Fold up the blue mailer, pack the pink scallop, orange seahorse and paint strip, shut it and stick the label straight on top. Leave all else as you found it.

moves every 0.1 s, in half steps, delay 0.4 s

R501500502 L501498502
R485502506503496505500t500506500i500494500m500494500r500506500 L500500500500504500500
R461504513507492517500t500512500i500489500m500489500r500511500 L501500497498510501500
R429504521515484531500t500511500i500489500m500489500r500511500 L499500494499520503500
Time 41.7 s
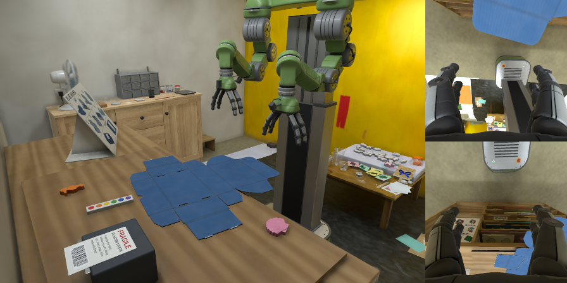C519 R514569556500600500564500424126t518426647i518574647m482574647r482426647e553534617 L563579489500600500436500577126t518574647i518426647m482426647r482574647e616537541

R403502527523478540500t500509499i500489499m500489499r500510499e488520484 L497500490499528503500e498502497
R373488535534470552500t500506500i500489500m500489500r500511500 L495500487498538501500
R347470538543464563500t500505500i500489500m500489500r500511500 L493500483498546501500
R332442533554458571500t500505500i500488500m500488500r500512500 L491498480497552504500
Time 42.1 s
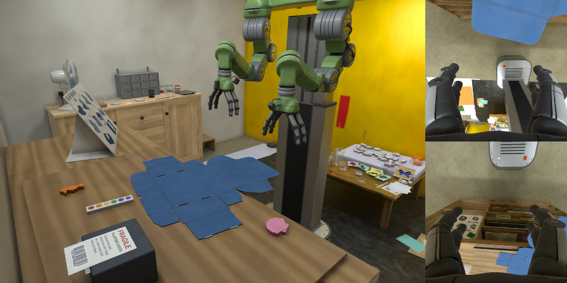C519 R509570558493600503567507426114t518435647i518565647m482565647r482435647e553534616 L563579488499600499439500579126t518574647i518426647m482426647r482574647e615537541

R330416525566452576500t500507500i500489500m500489500r500511500 L492500477497558504500
R343388506576450574500t500508500i500489500m500489500r500511500 L492500477497560502500
R361370486581452571500t500508500i500490500m500490500r500510500 L492498477497560502500
R383358460585452569500t500509500i500495500m500495500r500505500 L492498477495560503500
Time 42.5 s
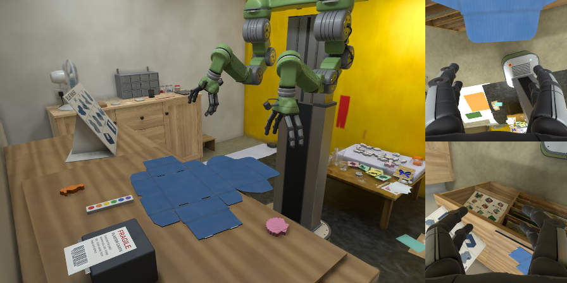C519 R481566566455587521571549449093t518443647i518552647m482552647r482447647e550538612 L561579485498600499464500593126t518574647i518426647m482426647r482574647e614538540

R406356436590452566500t500509500i500496500m500496500r500504500 L492496474495562503500
R433364409595456563500t500509500e482498476 L494496473494562501500
R452372387601458560500t500502500i500491499m500491499r500509499e479496475 L494496473494560501500e490506487
R473392363603458557500t500511499i500479496m500479496r500521496e488498486 L492498474494560501500e490502483
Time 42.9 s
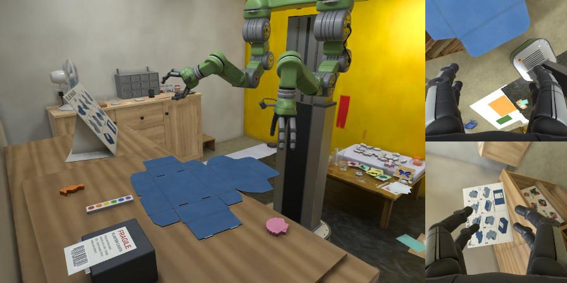C519 R448542566414538533543590509071t518453647i518540647m482540647r482460647e545541606 L559579480496600499506502600126t518574647i518426647m482426647r482574647e611540536

R491414349604460554500t500503500i500497500m500497500r500504500 L492496474494560501500
R500448378581470542500t500501500i500507501m500507501r500494501 L495496480494546501500
R502476439541484523500 L500496491496522500500
hold
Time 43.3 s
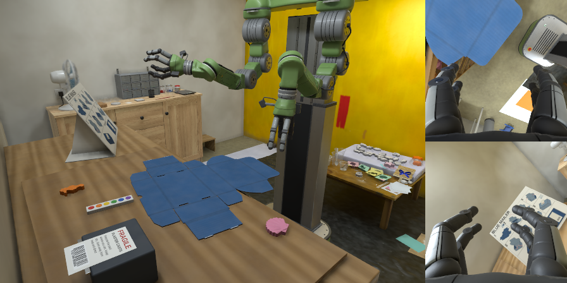C519 R434513546402483512497569573057t518461647i518534646m482534646r482466646e541541600 L557579474493600497547506588126t518574647i518426647m482426647r482574647e608542532

Rr500497500 L503498505500500500500
hold
hold
R500500500
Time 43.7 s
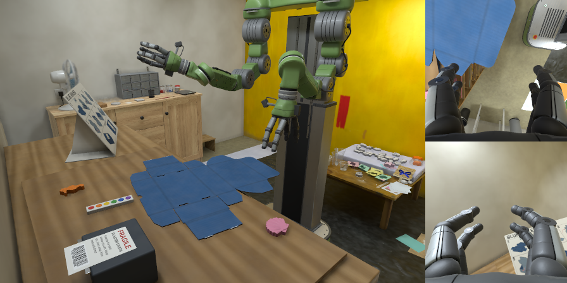C519 R433504525409462483472526592056t518463647i518535647m482535647r482465647e537540596 L556579470492600496568509572126t518574647i518426647m482426647r482574647e607543530

R503500485511498503500 L499498498500506500500
R509498426549488521500 L496496489496526500500
R517500376581478537500 L495496480494546501500
R519516375582476536500 L497496479494546501500
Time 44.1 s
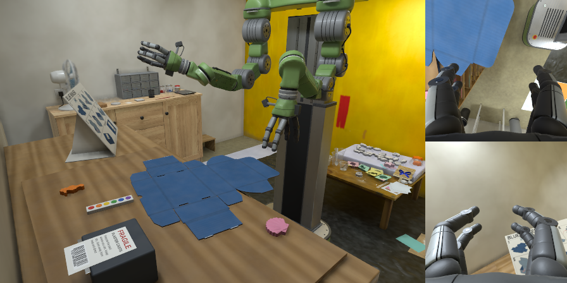C519 R433504526409462483471527592057t518463647i518537647m482537647r482463647e537541597 L557579471492600496568509573126t518574647i518426647m482426647r482574647e607543530

R517528401569480528500 L497496483496536500500
R517534419559482524500 L498496488495530498500
R517534428557484523500 L499496489495530498500
R516544436557484523500 L500494488496530500500
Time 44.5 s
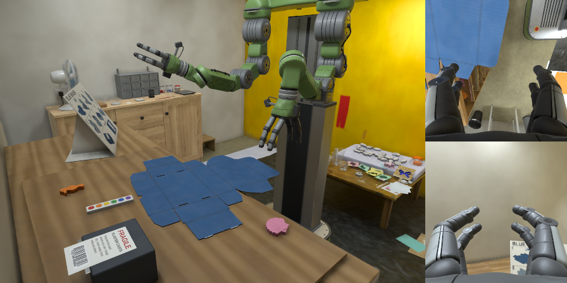C519 R435504508418459460462486591058t518463647i518537647m482537647r482463647e535540594 L556578468491599495582511556126t518574647i518426647m482426647r482574647e606544528

R515556441556484521500 L499496487496530500500
R514562444557484520500 L497496486496530500500
R513564446557484520500 L497496486495530498500
R510568457557484520500 L499494487493530499500
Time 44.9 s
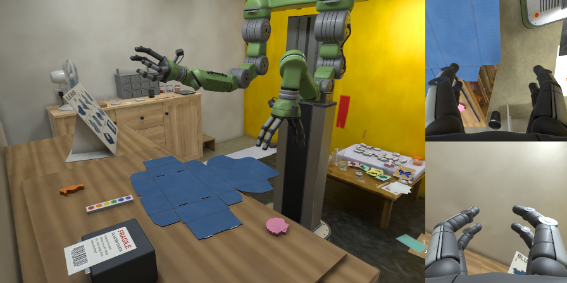C519 R439511490430468436459445572058t518463647i518537647m482537647r482463647e531539591 L555578464490599494593512536126t518574647i518426647m482426647r482574647e604545526

R508576470558484518500 L500496488493530499500
R508578477558484518500 L500494488496530500500
R508580482558484518500 L499494487496530500500
R505582493558482518500 L499496487495530498500
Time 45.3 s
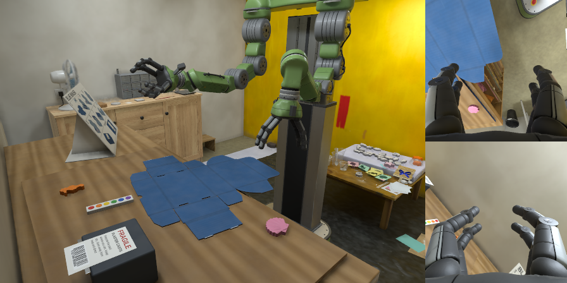C519 R441525478441488420463416540058t518463647i518537647m482537647r482463647e528539588 L554577461489599493598512515126t518574647i518426647m482426647r482574647e603545523

R500574504552484514500 L498496488495526498500
R500546509532490507500 L499496494497516499500
R501514506
R502500503
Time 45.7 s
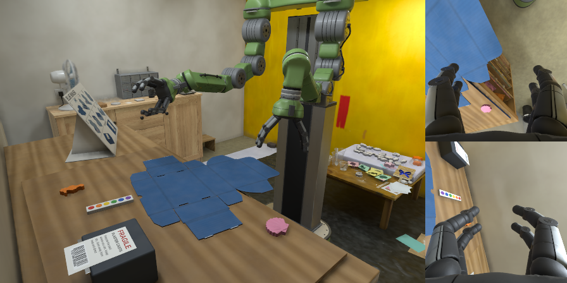C519 R443543473450516415473404498058t518463647i518537647m482537647r482463647e525538585 L554576458487599492599512493126t518574647i518426647m482426647r482574647e602546521

hold
R501496502500500500500
hold
L501498502
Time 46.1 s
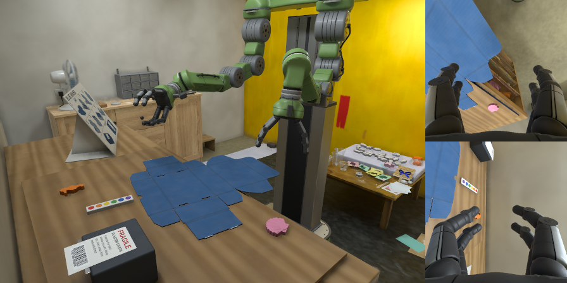C519 R443552474454530416478405478058t518463647i518537647m482537647r482463647e523536584 L553576456487599492598511483126t518574647i518426647m482426647r482574647e602547520

L502498503
hold
R502498503
hold
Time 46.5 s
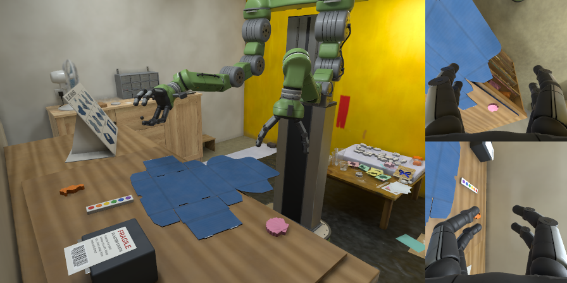C519 R443551473454530416478405478058t518463647i518537647m482537647r482463647e523536584 L554576457487599491598511483126t518574647i518426647m482426647r482574647e602547520

hold
R500520504514496504500 L499496498497508499500
R499552507535490510500 L501496493495520498500
R497574520554486513500 L500494488495528498500
R495576535558484513500 L499496487495530498500
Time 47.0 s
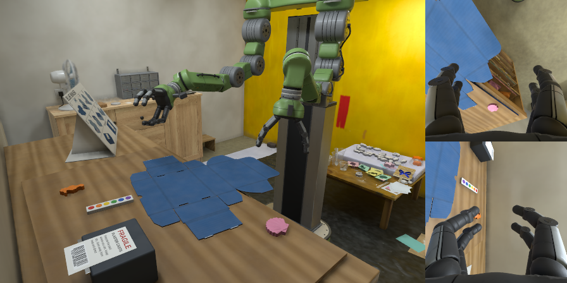C519 R443551474454530416478405478058t518463647i518537647m482537647r482463647e523536584 L554576457487599491598511483126t518574647i518426647m482426647r482574647e602547520

R493574548560484512500 L498494485495530498500
R492572551559484510500 L499494487495530498500
R488574569569480512500 L500492484492536498500
R483580599585476512500 L500492479489544497500
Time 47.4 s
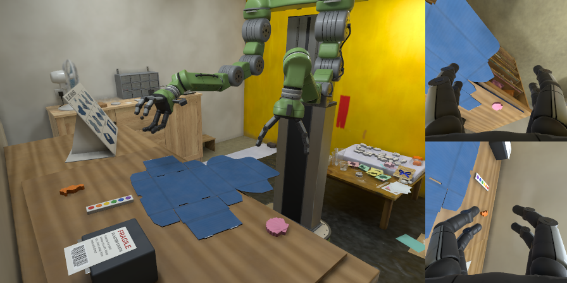C519 R443561475457544421485411458058t518463647i518537647m482537647r482463647e521534582 L554576455487599490595510472126t518574647i518426647m482426647r482574647e601547519

R479570617588476510500 L499490478489544497500
R480548615581480505500 L501490481491540496500
R485526596564484503500 L501492486492532498500
R488510573549488502500 L501496490495522498500
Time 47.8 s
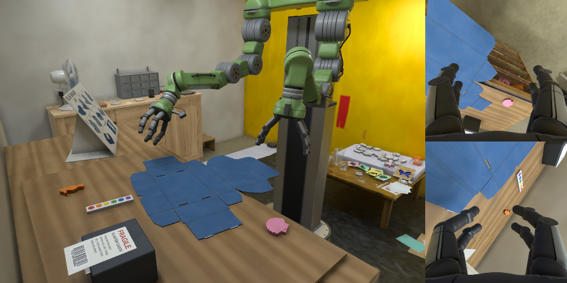C519 R441577486461571442500436423058t518463647i518537647m482537647r482463647e518530580 L553575452486598490586507450126t518574647i518426647m482426647r482574647e600547516

R494504550531494501500 L502496495497514499500
hold
hold
hold
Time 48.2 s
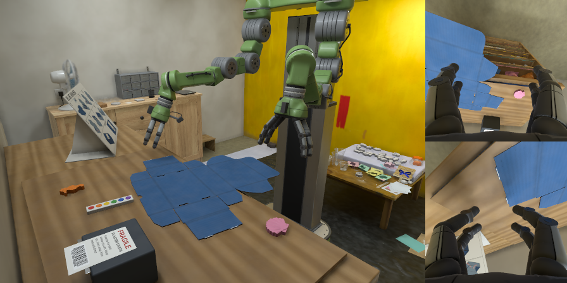C519 R437589509463591481515486402058t518463647i518537647m482537647r482463647e513524577 L553573447485598487569501428126t518574647i518426647m482426647r482574647e599548513

hold
hold
R502498503
R503498505
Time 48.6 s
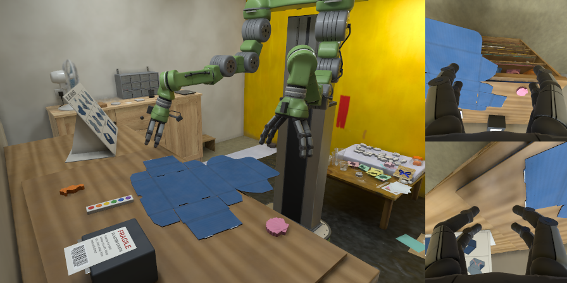C519 R436590515463593493518500402058t518463647i518537647m482537647r482463647e512523576 L553573446484598487564500423126t518574647i518426647m482426647r482574647e599548512

hold
R502498503
hold
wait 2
B505500503
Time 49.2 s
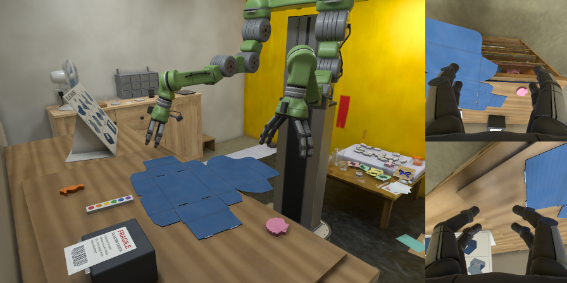C519 R436590516463593493518500402058t518463647i518537647m482537647r482463647e513523576 L553573446484598487564500423126t518574647i518426647m482426647r482574647e599548512

B512500508
B521499513
R496504497502500499500 B528499518
B536499523
B542500527
B548500530
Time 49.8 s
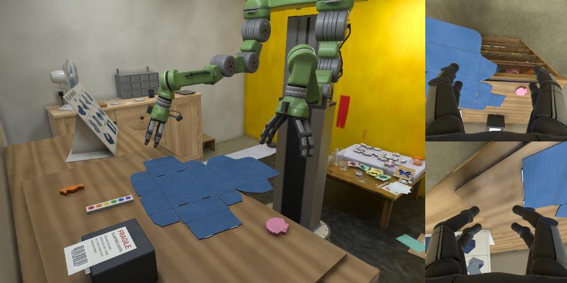C519 R436589513463593492519499402058t518463647i518537647m482537647r482463647e511523574 L553573445484598487565500424126t518574647i518426647m482426647r482574647e598548511

B551500532
B553500534
B553500535
B554500535
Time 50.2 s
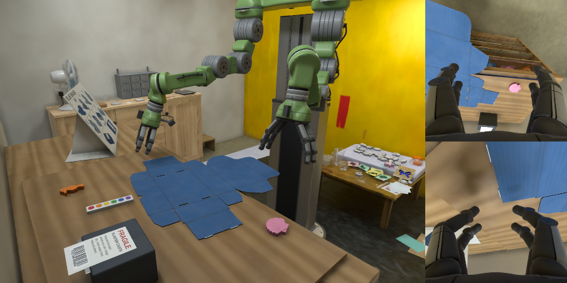C519 R430590494464593491525500403058t518463647i518537647m482537647r482463647e502522559 L551573433485598486570500428126t518574647i518426647m482426647r482574647e593548502

B553500534
B550500532
B545500529
B540499526
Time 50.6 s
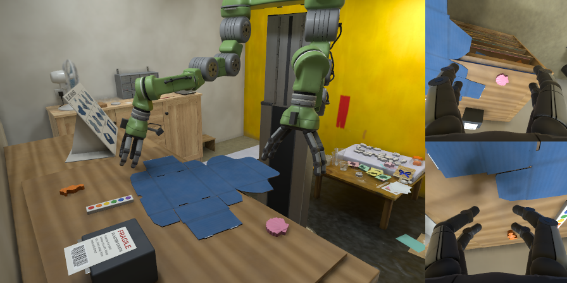C519 R424590464465593487534500406058t518463647i518537647m482537647r482463647e490522536 L551573415487598485576500435126t518574647i518426647m482426647r482574647e586548488

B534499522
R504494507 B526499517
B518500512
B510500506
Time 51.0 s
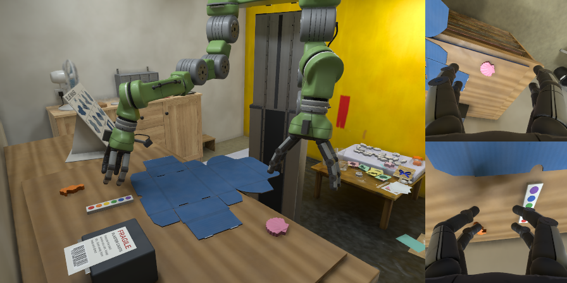C519 R421590434466593484543500410058t518463647i518537647m482537647r482463647e480522512 L552573397488598484582500442126t518574647i518426647m482426647r482574647e580548473

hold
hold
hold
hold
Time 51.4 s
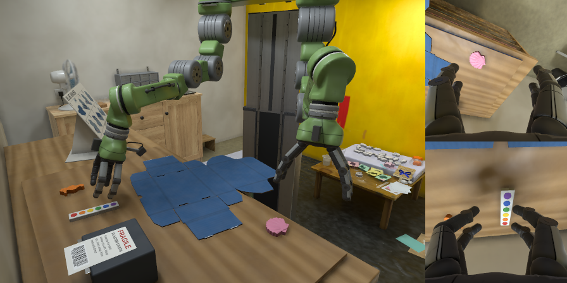C519 R421590418467593483547500412058t518463647i518537647m482537647r482463647e476523499 L554573387489598483585500447126t518574647i518426647m482426647r482574647e578548465

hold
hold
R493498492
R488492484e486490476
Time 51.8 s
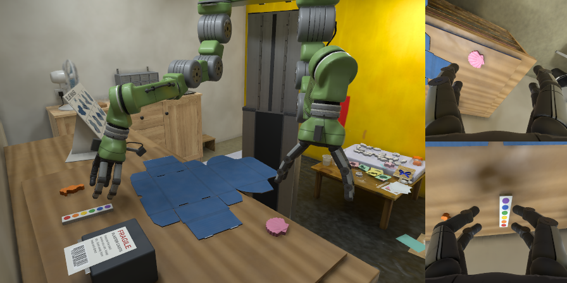C519 R422590417467593482548500412058t518463647i518537647m482537647r482463647e476523498 L554573387489598483585500447126t518574647i518426647m482426647r482574647e578548464

R479486466
R471488457
R472486458498502501500
R484492475
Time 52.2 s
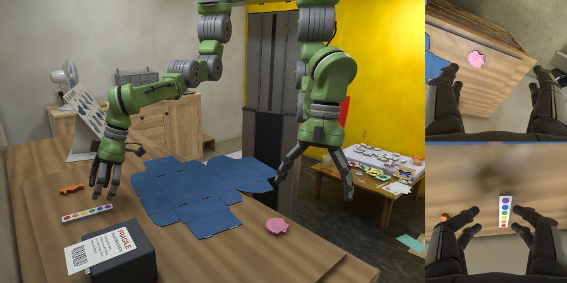C519 R421590416467593483548500412058t518463647i518537647m482537647r482463647e475522497 L554573387489598483585500447126t518574647i518426647m482426647r482574647e578548464

R494494490
hold
R500496504
hold
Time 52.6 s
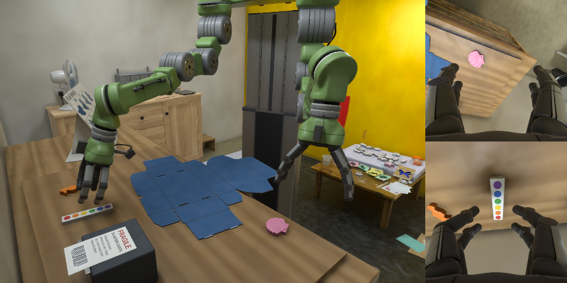C519 R416588408467593483547500412058t518463647i518537647m482537647r482463647e470515488 L554573387489598483585500447126t518574647i518426647m482426647r482574647e578548464

hold
hold
hold
R503498505
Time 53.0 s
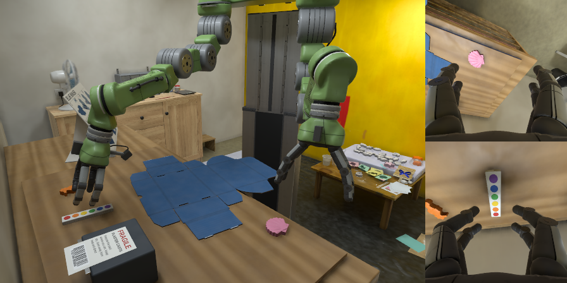C519 R415588406467593483547500412058t518463647i518537647m482537647r482463647e469513486 L554573387489598483585500447126t518574647i518426647m482426647r482574647e578548464

R502498508
R502498508
hold
hold
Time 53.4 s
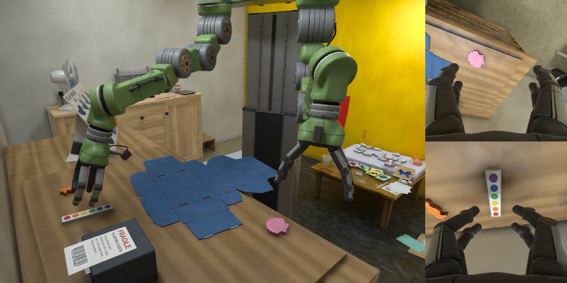C519 R414588406467593482547500412058t518463647i518537647m482537647r482463647e469512485 L554573387489598483585500447126t518574647i518426647m482426647r482574647e578548464

hold
R493496499
R486496496500498500500
R481494495
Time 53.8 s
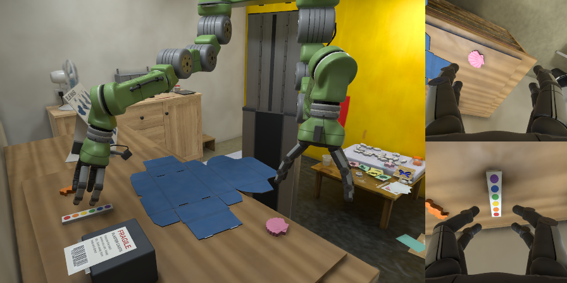C519 R415588407467593482547500412058t518463647i518537647m482537647r482463647e469513486 L554573387489598483585500447126t518574647i518426647m482426647r482574647e578548464

R485496497
R491494500
hold
hold
